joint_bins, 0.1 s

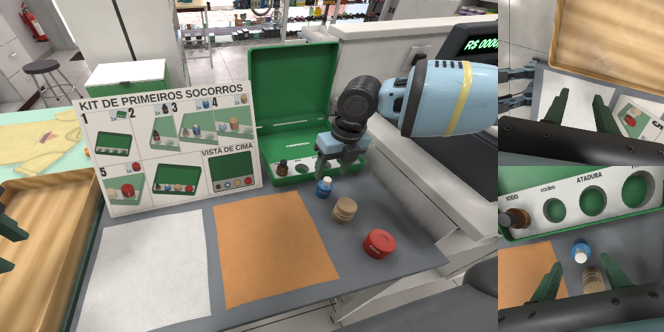R joints 135 55 -118 101 97 -75 44, 512 -328 894, 0 0 -100, -1 -100 0, 63. L joints 145 63 -111 121 -78 87 -34, 428 298 980, 0 0 -100, 100 1 0, 40. Torso joints 396. Base. Head -15 45. Camera 197 -21 1302, 68 -18 -71, -26 -97 0

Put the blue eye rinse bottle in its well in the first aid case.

124 127 128 127 126 131 128 145 128 128 128 128 128 128 128 93 128 128 128 128 128 128
